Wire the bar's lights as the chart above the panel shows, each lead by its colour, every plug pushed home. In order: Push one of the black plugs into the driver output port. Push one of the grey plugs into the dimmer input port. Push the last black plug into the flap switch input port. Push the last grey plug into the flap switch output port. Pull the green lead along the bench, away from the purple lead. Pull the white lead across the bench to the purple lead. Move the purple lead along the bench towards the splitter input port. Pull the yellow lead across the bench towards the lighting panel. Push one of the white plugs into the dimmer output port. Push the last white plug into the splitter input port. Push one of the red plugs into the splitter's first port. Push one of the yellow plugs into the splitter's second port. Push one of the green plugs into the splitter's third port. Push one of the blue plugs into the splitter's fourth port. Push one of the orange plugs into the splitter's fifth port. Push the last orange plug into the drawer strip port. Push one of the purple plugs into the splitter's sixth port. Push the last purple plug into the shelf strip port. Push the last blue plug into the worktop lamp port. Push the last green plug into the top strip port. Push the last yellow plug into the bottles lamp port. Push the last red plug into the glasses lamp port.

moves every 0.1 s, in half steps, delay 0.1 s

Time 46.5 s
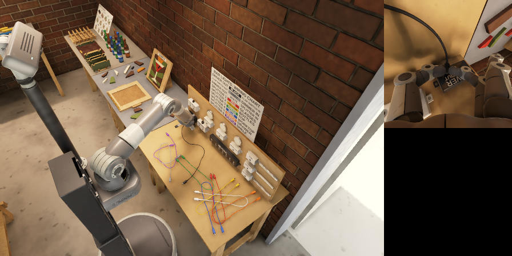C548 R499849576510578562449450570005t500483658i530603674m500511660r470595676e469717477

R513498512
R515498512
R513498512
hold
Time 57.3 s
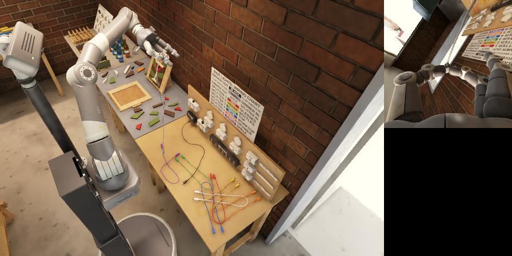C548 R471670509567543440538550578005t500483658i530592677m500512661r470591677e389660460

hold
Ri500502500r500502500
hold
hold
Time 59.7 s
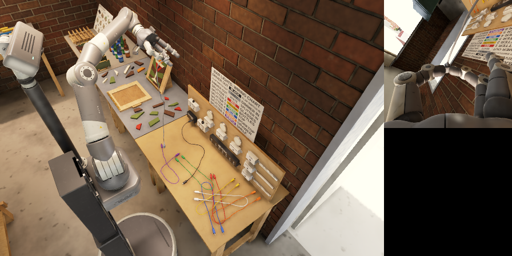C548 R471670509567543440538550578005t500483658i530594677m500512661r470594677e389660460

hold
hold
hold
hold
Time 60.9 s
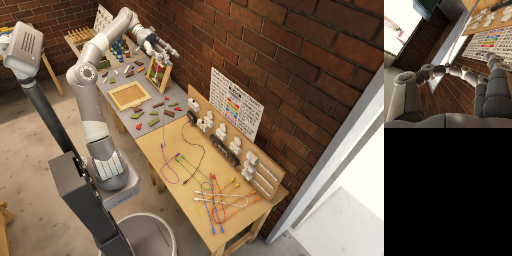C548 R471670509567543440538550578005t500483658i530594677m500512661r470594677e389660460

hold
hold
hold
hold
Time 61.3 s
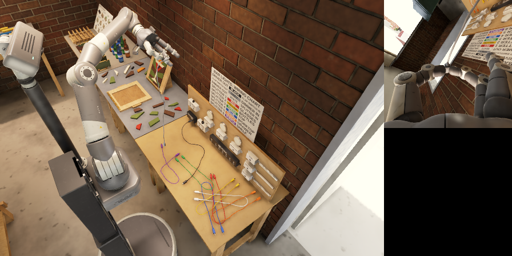C548 R471670509567543440538550578005t500483658i530594677m500512661r470594677e389660460

R509514480502498501500
R521532458506496502500
R531550438510492501500t500509495i500500499m500486492
R537564429514490502500t500511494m500483490r500500499
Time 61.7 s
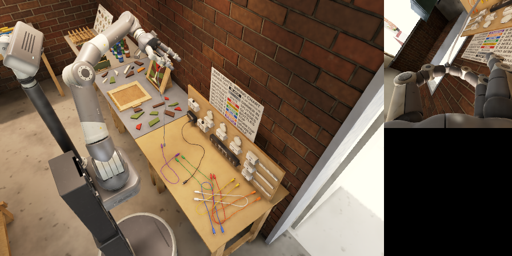C548 R475676501569545444535547581005t500483658i530594677m500512661r470594677e390651449

R539584436517486505500t500513492m500480487
R538604448519484505500t500514491i500501500m500478485
R533618469521482507500t500516490m500476483r500501500
R525624492523480508500t500517489m500474482
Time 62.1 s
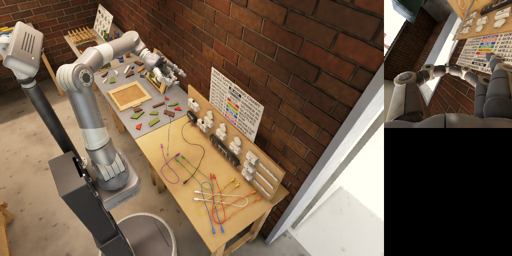C548 R483698490573554458525536590005t500483658i530595676m500512661r470594676e401640428

R517624513522480510500
R513624528522480510500
R510620540522480512500e497506518
R509618546522480512500
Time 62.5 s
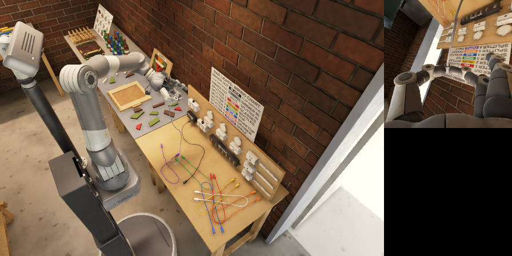C548 R487726496574563477510523597005t500483658i530595676m500512661r470595676e403640429

R508618548520480511500
R510618548519478513500
R510618548519478515500
R510618548519478515500
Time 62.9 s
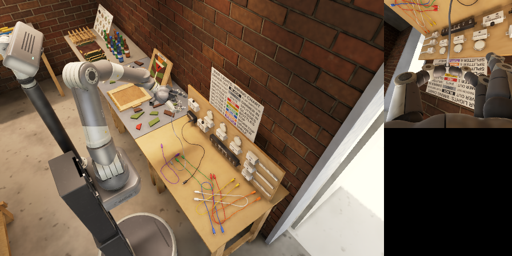C548 R488753507570571496495511599005t500483658i530595676m500512661r470595676e401645440

R510618548519478515500
R510618548519476515500
R510618548518476517500
R513618547516476517500
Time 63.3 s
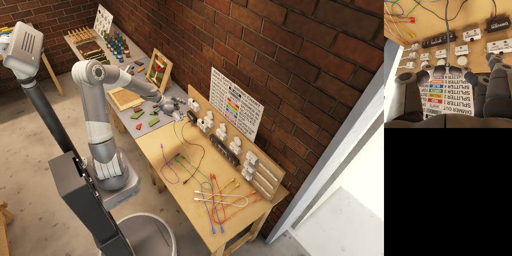C548 R490779518561578516479497598005t500483658i530595676m500512661r470595676e403654456

R513620547514476516500
R512620549514476518500
R514616549514476518500
R519612546514476516500
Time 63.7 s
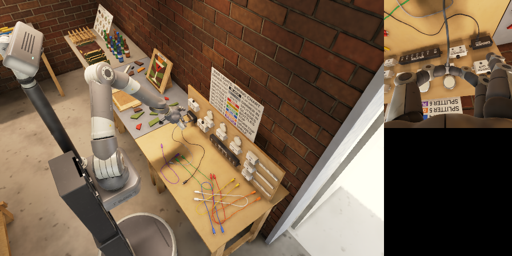C548 R492806529547582532464484592005t500483658i530595676m500512661r470595676e405672475

R525602548512478516500
R527590546509480513500
R532578543507482512500
R535570542508484510500
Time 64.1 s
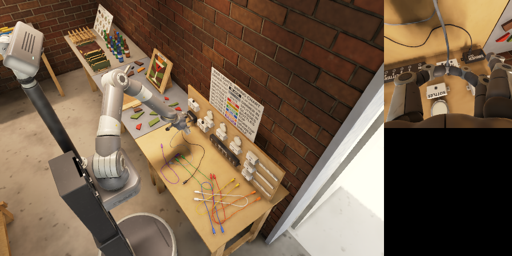C548 R496826539533584543454474585005t500483658i530595676m500512661r470595676e417689487

R535562542508486510500
R535560542506486510500
R534552538504488507500
R529544530505490505500e548550506
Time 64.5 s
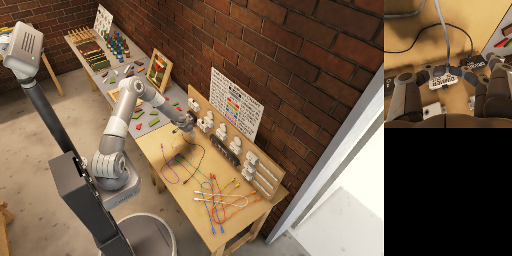C548 R503839548523584549449468580005t500483658i530595676m500512661r470595676e433701489

R518528519503494503500
R508512508
Rt500516489m500475482
Rt500513492i500498501m500479487r500498501
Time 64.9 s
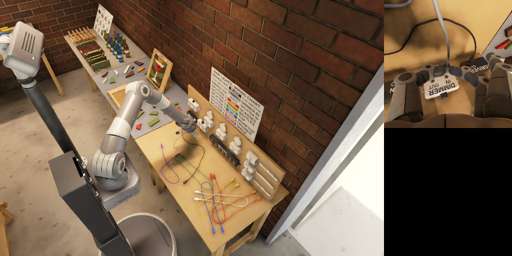C548 R505842551521584551447466578005t500483658i530595676m500512661r470595676e436706490

Rt500510494i500495502m500485491r500495502
Rt500508495i500497501m500487493r500497501
Ri500499500r500499500
R508498502499496502500i500502499r500502499
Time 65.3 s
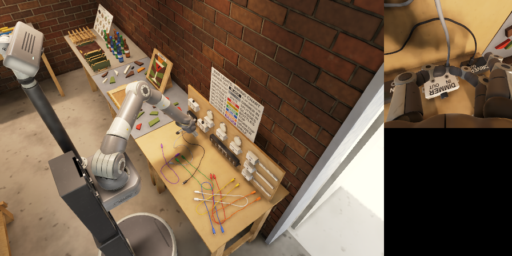C548 R505842551521584551447466578005t500483658i530591678m500512661r470591678e436706490

R515498506499492504500
R522498510i500502499m500486492r500502499
R521498514
R515498512m500487492
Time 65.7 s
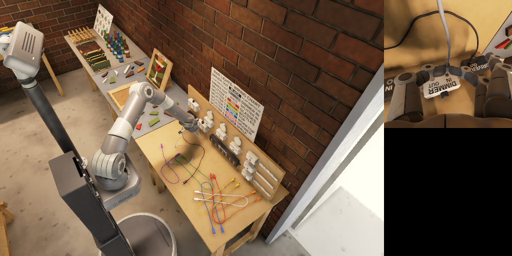C548 R509842553518584551445465576005t500483658i530593677m500512661r470593677e442707489

R512498509i500501500r500501500
R513500507
R509502506
R507502506
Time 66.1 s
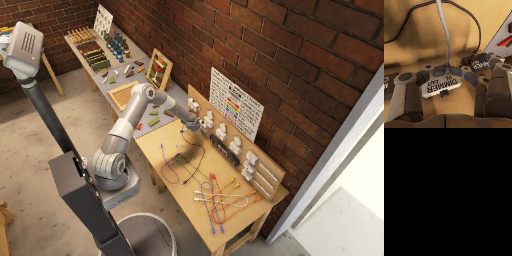C548 R511842555517584551445465576005t500483658i530595676m500512661r470595676e444708488

R507498506
R507498504
R509498504t500509495m500485491
R509498506t500511494m500483489
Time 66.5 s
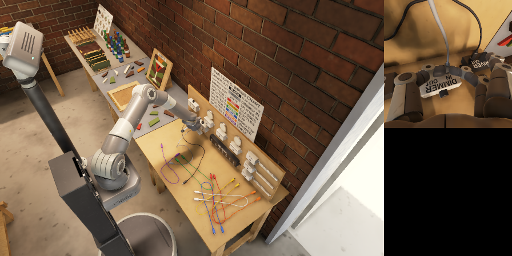C548 R512842556517584551445465576005t500483658i530595677m500512661r470594676e444709488

R511498507t500512492m500480487
R511498507t500514491m500478485
R513500507t500515490m500475483
R514500508t500516489m500474481
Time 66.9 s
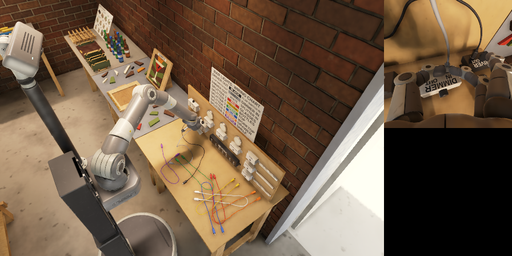C548 R513842556517584551445465576005t500483658i530595677m500512661r470594676e445709488

R516498510t500516490
R518498511
R516500510
R514498510501500498500
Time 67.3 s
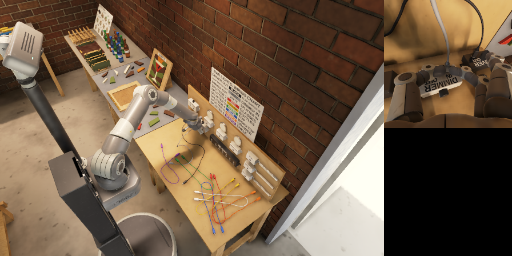C548 R514842557517585551445465576005t500483658i530595677m500512661r470594676e446710488

hold
hold
hold
R507498504t500515491m500476484
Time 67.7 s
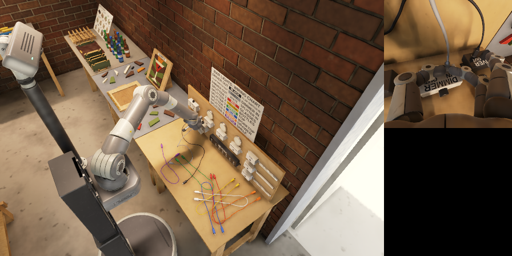C548 R514842557517585551445466576005t500483658i530595677m500512661r470594676e446710488

R504498501t500507496m500488494
R502498501t500499500m500499500
R501496498t500498500m500502500
R489484487t500497500m500504500
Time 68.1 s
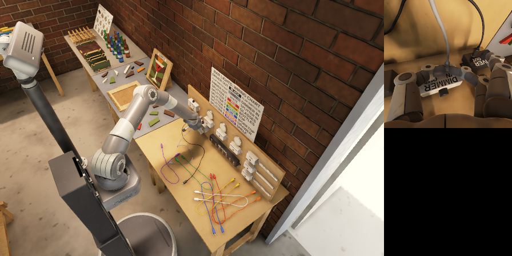C548 R514842557518584551445466576006t500483658i530595677m500512661r470594676e445710488

R477472471500498500500t500495500m500505500
R471466453498486499500t500491500i500511494m500510500r500511494
R472468441498474499500t500494500i500518490r500517491e495456486
R483482438498458499500i500523486m500505499r500517490
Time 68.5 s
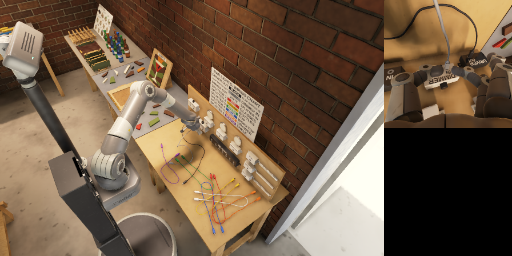C548 R509835548513584552437467570022t500476658i530604672m500521661r470604672e443700486

R491496440497446497500i500518488r500516489
R499502440497442497500i500511491r500514490
R499502440497440497500i500506495r500510492
R497502439497440497500t500501500i500504496r500506495
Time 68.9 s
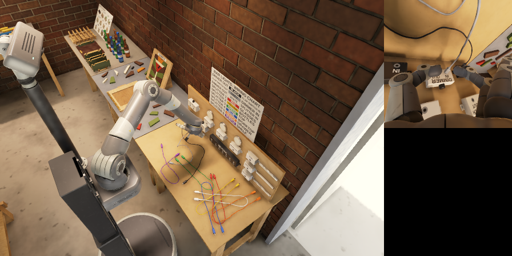C548 R507835535494585552413470539024t500474658i530620661m500522660r470622659e451699482

R496502443499442498500
R498504444499442498500e533520492
R496506443499440498500i500503497
R494506443499440498500
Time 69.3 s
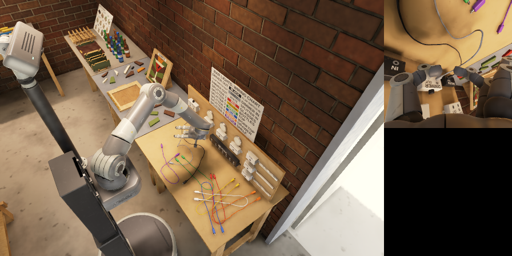C548 R506835522475586544404473497023t500475658i530621660m500522660r470624657e458702480

R496504443499442496500i500503497
R496504443501442496500
R493504447501442498500
R495504447501442498500i500503497
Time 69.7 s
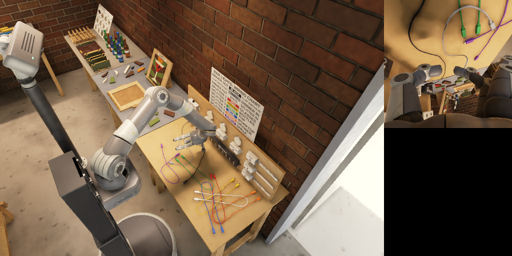C548 R504836510461587530414477455023t500475658i530620661m500522660r470624657e462705479

R496504445501442496500
R494504445503442497500i500503497
R493504449503442497500i500503497
R493504449502442499500i500503497e491518510
